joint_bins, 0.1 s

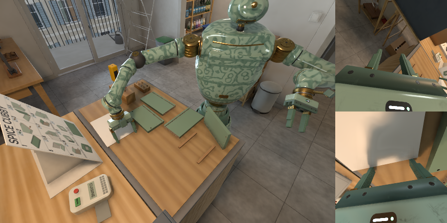R joints 79 71 -84 65 127 -76 -39, 520 -536 24, 20 23 -95, -76 65 0, 96. L joints 78 60 -64 134 67 -85 -72, 536 199 224, 77 -21 -61, 1 -94 34, 50. Torso joints 269. Base. Camera 1024 -238 704, -72 -11 -68, -14 99 -1

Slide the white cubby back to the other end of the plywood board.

127 129 128 128 129 128 127 223 128 128 128 128 128 128 128 116 128 128 128 128
